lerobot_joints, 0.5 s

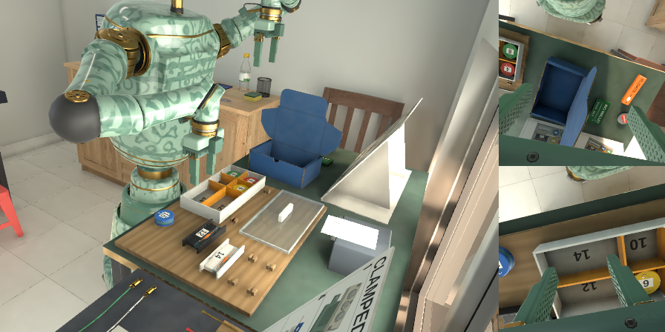R joints 78 61 -79 139 114 -112 116, 344 -228 88, -1 1 -100, 6 100 1, 57. L joints 141 40 -93 125 -88 112 -132, 331 138 336, 0 0 -100, 0 100 0, 110. Torso joints 274. Camera 765 -920 519, -35 83 -44, 90 43 10
{"right_j1.pos": 78.2, "right_j2.pos": 61.5, "right_j3.pos": -79.0, "right_j4.pos": 138.7, "right_j5.pos": 113.8, "right_j6.pos": -112.0, "right_j7.pos": 116.0, "right_grip.pos": 52, "left_j1.pos": 140.7, "left_j2.pos": 40.5, "left_j3.pos": -92.9, "left_j4.pos": 125.0, "left_j5.pos": -87.7, "left_j6.pos": 111.9, "left_j7.pos": -132.1, "left_grip.pos": 100, "t1.pos": 273.9}

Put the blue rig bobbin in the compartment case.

{"right_j1.pos": 71.8, "right_j2.pos": 85.0, "right_j3.pos": -74.1, "right_j4.pos": 138.2, "right_j5.pos": 110.8, "right_j6.pos": -101.0, "right_j7.pos": 88.1, "right_grip.pos": 52, "left_j1.pos": 140.8, "left_j2.pos": 40.5, "left_j3.pos": -92.9, "left_j4.pos": 125.0, "left_j5.pos": -87.8, "left_j6.pos": 111.9, "left_j7.pos": -132.2, "left_grip.pos": 100, "t1.pos": 274.0}
